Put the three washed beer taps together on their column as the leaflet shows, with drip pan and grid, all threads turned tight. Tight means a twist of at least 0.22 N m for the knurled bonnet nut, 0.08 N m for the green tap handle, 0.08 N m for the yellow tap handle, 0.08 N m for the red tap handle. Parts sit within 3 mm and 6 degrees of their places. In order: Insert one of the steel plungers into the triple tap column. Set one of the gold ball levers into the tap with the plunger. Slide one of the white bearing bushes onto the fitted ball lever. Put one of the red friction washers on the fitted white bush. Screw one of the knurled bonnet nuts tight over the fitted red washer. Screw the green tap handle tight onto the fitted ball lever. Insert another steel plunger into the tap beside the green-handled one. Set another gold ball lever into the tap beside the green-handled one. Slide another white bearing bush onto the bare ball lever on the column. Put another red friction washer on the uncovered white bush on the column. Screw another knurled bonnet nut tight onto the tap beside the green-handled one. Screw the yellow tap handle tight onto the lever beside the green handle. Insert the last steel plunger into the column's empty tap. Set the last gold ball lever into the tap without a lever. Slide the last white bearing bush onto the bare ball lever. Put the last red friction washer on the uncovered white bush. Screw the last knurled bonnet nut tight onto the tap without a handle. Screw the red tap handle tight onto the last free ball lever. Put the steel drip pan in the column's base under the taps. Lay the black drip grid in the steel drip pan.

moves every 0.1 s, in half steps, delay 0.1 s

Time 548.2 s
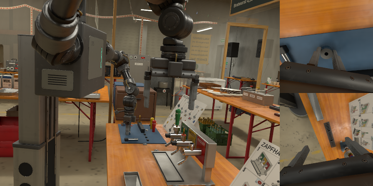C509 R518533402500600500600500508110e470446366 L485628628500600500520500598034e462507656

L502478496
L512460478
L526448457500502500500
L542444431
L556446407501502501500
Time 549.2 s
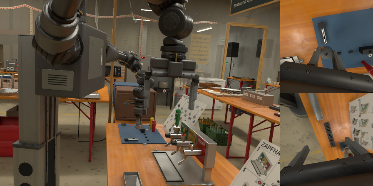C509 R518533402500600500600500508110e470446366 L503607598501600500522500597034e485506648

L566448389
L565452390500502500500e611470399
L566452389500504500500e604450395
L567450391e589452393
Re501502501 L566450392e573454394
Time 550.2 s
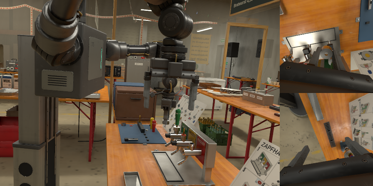C509 R518534402500600500600500508110e470447366 L537582542500600500527500596034e530488596

L576474421
L561490443500502500500
L541508465
L520518484
L506518497
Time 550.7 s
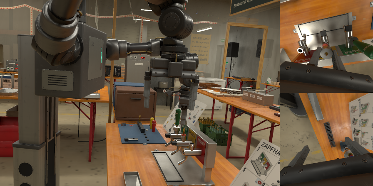C509 R518533402500600500600500508110e470446366 L554577523499600500528500596034e534485576

hold
hold
L500500500
hold
L500502500
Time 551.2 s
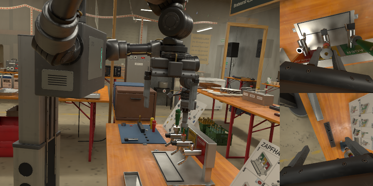C509 R518533402500600500600500508110e470446366 L555579523500600500528500596034e535486575

L499506501
L499512501
L501526501
L501538501
L500542500
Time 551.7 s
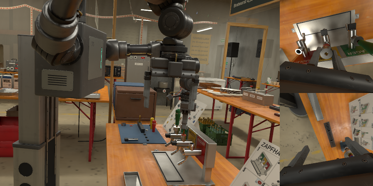C509 R518533402500600500600500508110e470446366 L555582523500600500528500596034e535489574

L499540499
L500530500
L499518501
hold
hold
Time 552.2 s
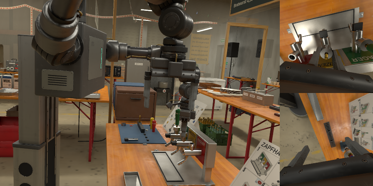C509 R518533402500600500600500508110e470446366 L555591523500600500528500596034e535495574

hold
L500504500500550500500e500484492
L500504500500600500500
L500504500500624500500
L500504500500626500500e500474489
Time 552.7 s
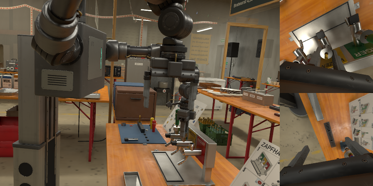C509 R518533402500600500600500508110e470446366 L555591523500600500558500581034e535492572

L500504500500626500500
L500504500500624500500e499472482
L500504500500626500500
L500504500500628500500e499488490
L500504500500626500500e500500497
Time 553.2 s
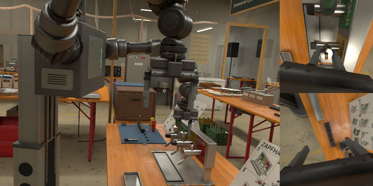C509 R518533402500600500600500508110e471446366 L555591523500600500599500484034e535485569

L500502500500626500500
L500504500500626500500e500502497
L500504500500626500500e500504500
L500502500500626500500e500506503
L500502500500626500500e500504500
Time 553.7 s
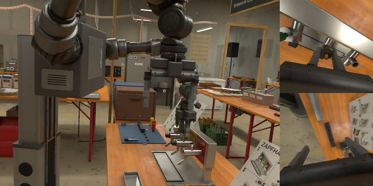C509 R518533402500600500600500508110e470446366 L555591523500600500528500404034e535485568

L500502500500626500500e500500497
L500502500500624500500e501506501
L500502500500622500500
L500502500500624500500e500500500
L500502500500624500500e500504500
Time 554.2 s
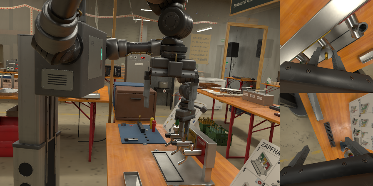C509 R518533402500600500600500508110e471446366 L555591523500600500426500433034e535485568

L500502500500624500500e500504500
L500502500500624500500e500502500
L500502500500616500500
L500502500500576500500
L499504499500530500510
